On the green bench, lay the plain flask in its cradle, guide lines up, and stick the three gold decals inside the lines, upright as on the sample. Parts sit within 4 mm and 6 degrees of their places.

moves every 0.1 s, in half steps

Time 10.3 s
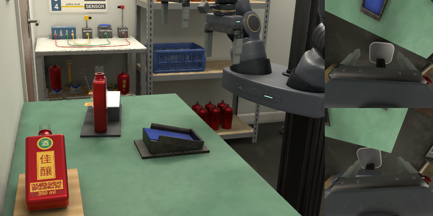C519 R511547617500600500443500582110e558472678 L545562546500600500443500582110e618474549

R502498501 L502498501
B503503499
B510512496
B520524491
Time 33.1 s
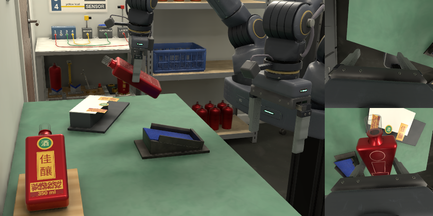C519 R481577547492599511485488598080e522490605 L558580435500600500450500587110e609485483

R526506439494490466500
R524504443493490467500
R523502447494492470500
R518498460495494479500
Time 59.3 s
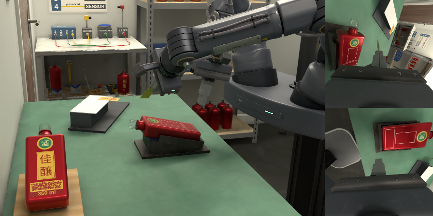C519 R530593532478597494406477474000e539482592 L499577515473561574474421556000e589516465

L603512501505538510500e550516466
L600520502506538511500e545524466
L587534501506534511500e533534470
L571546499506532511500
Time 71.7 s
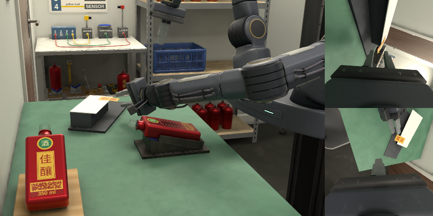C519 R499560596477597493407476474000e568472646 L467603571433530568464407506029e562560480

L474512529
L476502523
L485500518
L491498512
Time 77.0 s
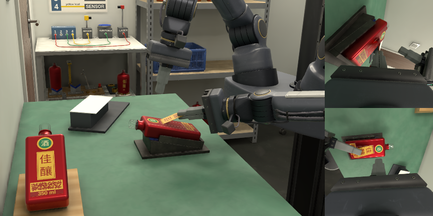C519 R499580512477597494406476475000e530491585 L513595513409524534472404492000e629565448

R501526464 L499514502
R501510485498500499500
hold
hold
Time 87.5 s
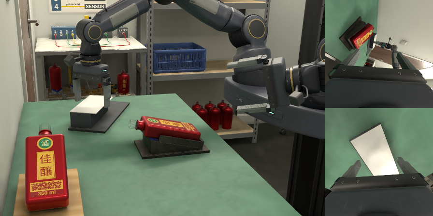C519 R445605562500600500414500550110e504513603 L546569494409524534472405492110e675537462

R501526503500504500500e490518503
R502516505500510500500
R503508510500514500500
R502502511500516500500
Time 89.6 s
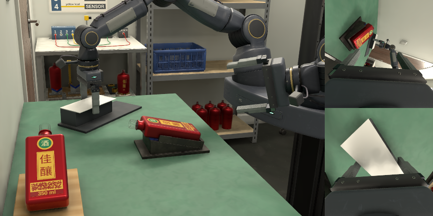C519 R442609566500600500456500590110e503516602 L546570494409524534471405492110e675537462

R494494515500560500500
R495494513500562500500
R495494513499558502500
R496494516499556502500
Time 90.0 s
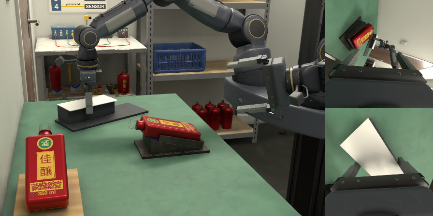C519 R441609568499600500484499599110e503515602 L546569494409524534471405492110e675537462

R497494518500560500500
R500492517500562500500
R501492513498560499500
R503492514498558499500
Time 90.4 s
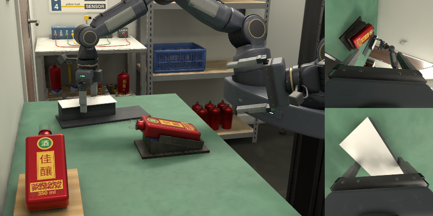C519 R441609571500600500516500599110e504514602 L546569494409524534471405492110e675537462

R503494514500556500500
R508492514500554500500
R508492514500554500500
R509492514501558498500
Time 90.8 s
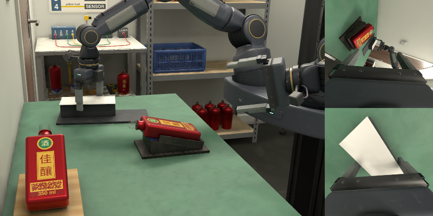C519 R441609573499600500543501590110e505512602 L546569494409524534471405492110e675537462

R510494512501558498500
R513494511501554498500
R514494509501554498500
R514494508501556498500
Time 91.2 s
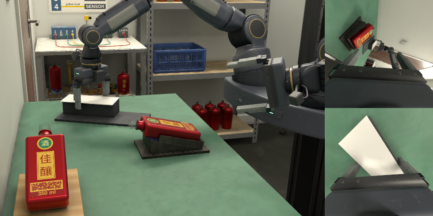C519 R443609575499600500567500574110e506510601 L546569494409524534471405492110e675537462

R517492506501556498500
R517492506501556498500
R517492506501556498500
R518492505500556500500
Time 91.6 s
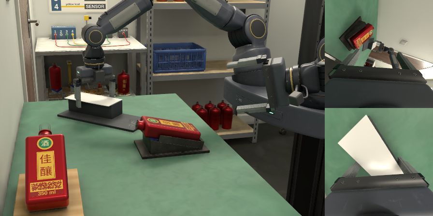C519 R446609576500600500586500552110e508508600 L546569494409524534471405492110e675537462

R519492501500554500500
R520494499498556499500
R518492498498554499500
R519494496500554500500
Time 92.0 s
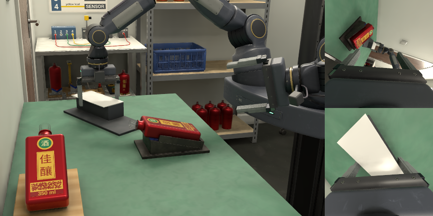C519 R449609576500600500597500523110e510506598 L546569494409524534471405492110e675537462

R520492497500552500500
R519492495499552502500
R519494495499554502500
R517494489497554501500
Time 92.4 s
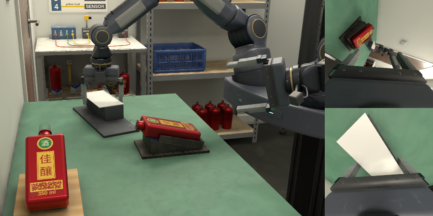C519 R452609576501600501600499495110e512504595 L546569494409524534471405492110e675537462

R517494489499554502500
R519494490499554502500
R517494489500550500500e511494487
R514494491499546502500
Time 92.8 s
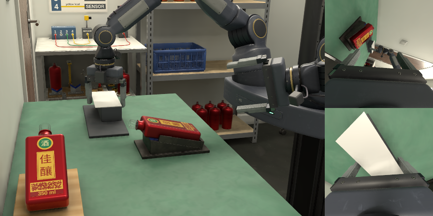C519 R455609574501600500595499470110e514502593 L546569494409524534471405492110e675537462

R510494491499538502500
R507492492499532502500
hold
hold
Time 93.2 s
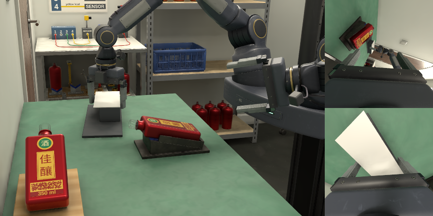C519 R456609574500600500591500459110e515502591 L546569494409524534471405492110e675537462

hold
R503494499
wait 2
R502496501500504500500
R502494505500498500500
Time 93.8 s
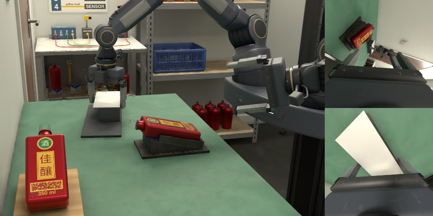C519 R456609573500600500591500458110e515502591 L546569494409524534471405492110e675537462

R501494509500488500500
R501494513500482500500
R501486513500480500500
R501472509500484500500
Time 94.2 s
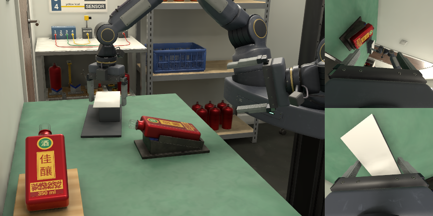C519 R456607575500600500595500469110e516500593 L546570494409524534471405492110e675537462

R502450505
R503428503498500499500
R510414506500508500500
R521404508500516500500
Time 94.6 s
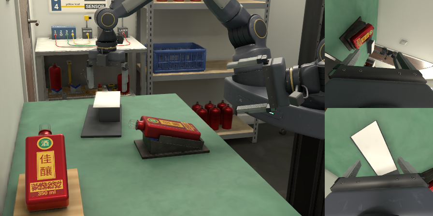C519 R456593576500600500595500470110e521493596 L546569494409524534472405492110e674537462

R531406510500520500500
R536412512500522500500
R534436511501516498500
R525458507501512498500
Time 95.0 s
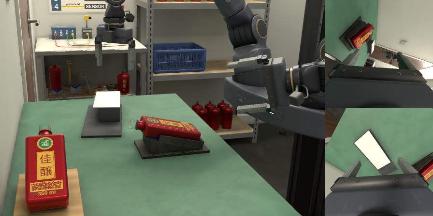C519 R463576578500600500590500457110e531484601 L546569494409524534472404492110e674537462

R513480505
hold
hold
hold
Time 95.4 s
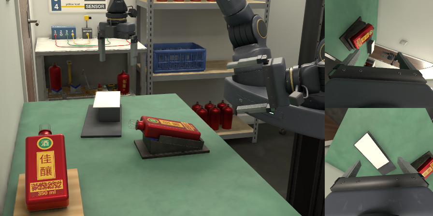C519 R465573578501600500589500455110e532482601 L546569494409524534472405492110e674537462

hold
hold
hold
hold
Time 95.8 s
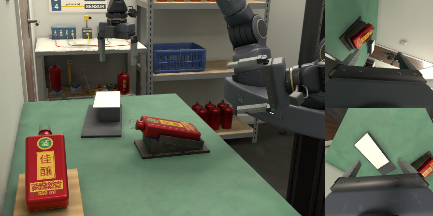C519 R465573578501600500589500455110e532483601 L546569494409524534472405492110e674537462

hold
hold
hold
hold
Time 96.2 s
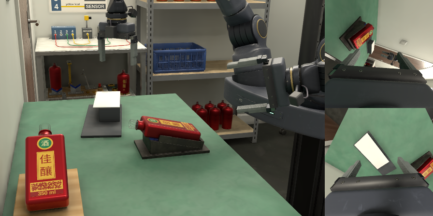C519 R465573578501600500589500455110e532483601 L546569494409524534472405492110e674537462

done
